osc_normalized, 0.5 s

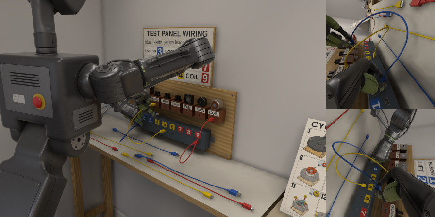R 441 -151 169, 53 -46 -71, 65 76 0, 4, tips 14 33 125, 16 59 127, 7 45 63, -10 43 56, -22 42 51. L 543 -32 69, 64 -27 -72, 36 93 -3, 5, tips 16 -32 124, 16 -59 125, 7 -45 64, -10 -43 57, -22 -42 51. Base. Camera -579 -670 509, 88 40 -27, 42 -91 1

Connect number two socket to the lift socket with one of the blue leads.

[-0.003, 0.001, 0.001, 0.000, 0.000, 0.000, 1.00, 0.000, 0.000, 0.000, 0.000, 0.000, 0.000, 0.000, 0.000, 0.000, 0.000, 0.000, 0.000, 0.000, 0.000, 0.000, 0.015, 0.000, -0.001, 0.000, 0.000, 0.000, 1.00, -0.009, -0.031, -0.012, 0.008, 0.033, -0.012, 0.000, 0.000, -0.007, 0.000, 0.000, 0.000, 0.000, 0.000, 0.000, 0.000, 0.000, 0.000]
